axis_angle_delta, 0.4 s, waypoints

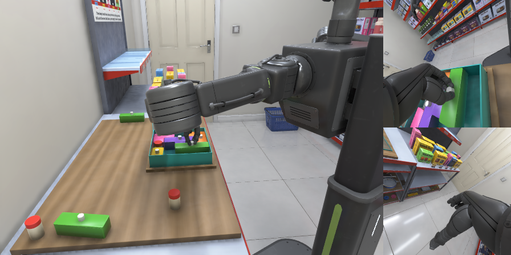R 417 -336 242, 0 0 -100, 100 0 0, 81, tips 13 -10 103, 18 89 104, 3 90 105, -11 90 102, -24 88 86. L 322 321 89, 3 -2 -100, -27 96 -3, 6, tips 13 -29 104, 21 -47 105, 5 -49 105, -9 -35 47, -18 -35 43. Base. Camera -367 704 490, 80 -45 -40, -49 -87 -2

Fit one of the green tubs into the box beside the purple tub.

right position: 0.0 0.0 0.0; thumb: 0.0 0.0 0.0
left position: 0.1 0.0 -1.1; gripper: 0.0; thumb: 0.1 -1.4 -0.5; index: -0.2 0.7 -0.3; middle: -0.1 0.8 -0.3; ring: 0.0 0.0 0.0; little: 0.0 0.1 0.1
base: 0.0 0.0 0.0
